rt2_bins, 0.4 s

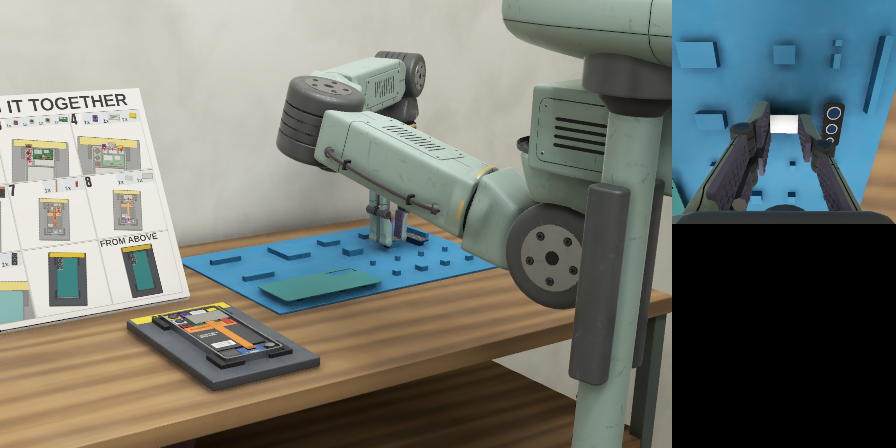R 734 -303 32, 0 0 -100, -16 -99 0, 27. Base. Camera -332 943 477, 67 -70 -26, -72 -69 3

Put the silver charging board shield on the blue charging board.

0 113 161 153 128 128 128 207 128 128 128
